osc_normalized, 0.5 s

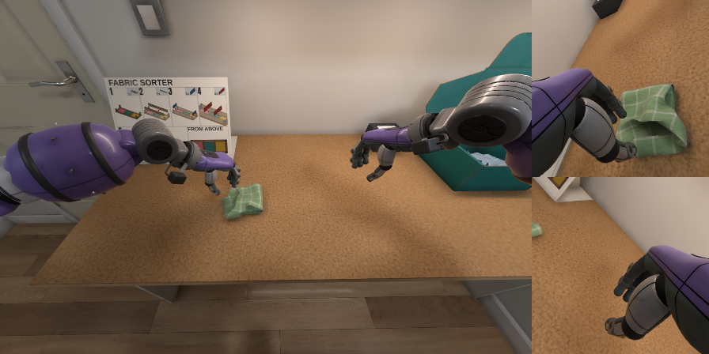R 503 -241 163, 1 1 -100, 94 35 1, 32, tips 15 23 124, 21 70 125, 4 70 125, -13 71 121. L 523 117 74, 1 -1 -100, -60 80 -1, 36, tips 15 -21 125, 21 -72 125, 4 -72 125, -13 -73 122. Base. Head 0 46. Camera 186 0 463, 70 0 -72, 0 -100 0

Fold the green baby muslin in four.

[0.000, 0.000, 0.000, 0.000, 0.000, 0.000, 0.33, 0.000, 0.000, 0.000, 0.000, 0.000, 0.000, 0.000, 0.000, 0.000, 0.000, 0.000, 0.000, -0.023, -0.019, 0.005, -0.004, -0.009, -0.492, 0.25, 0.000, 0.000, 0.000, 0.000, 0.000, 0.000, 0.000, 0.000, 0.000, 0.000, 0.000, 0.000, 0.000, 0.000, 0.000, 0.000, 0.000]
